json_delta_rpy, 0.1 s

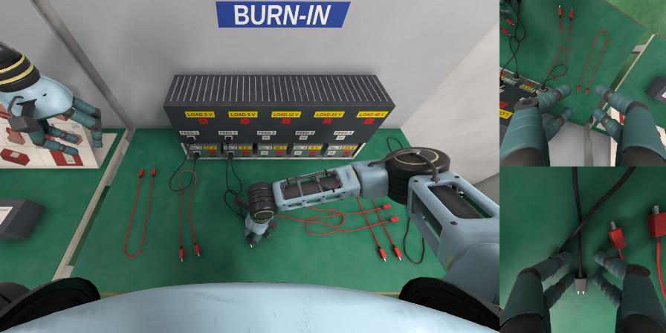R 299 -27 15, 0 0 -100, 83 -56 0, 28, tips 18 -22 131, 19 22 131, -19 22 131, -19 -21 131. L 388 348 349, 0 0 -100, -42 91 -1, 29, tips 19 23 131, 19 -23 131, -19 -23 131, -19 23 131. Base. Head 0 57. Camera 123 2 650, 55 0 -84, 0 -100 0

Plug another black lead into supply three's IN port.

{"right": {"grip": 0.08, "ring": {"ring_x": 0.0, "ring_y": 1.2, "ring_z": 0.0}}}
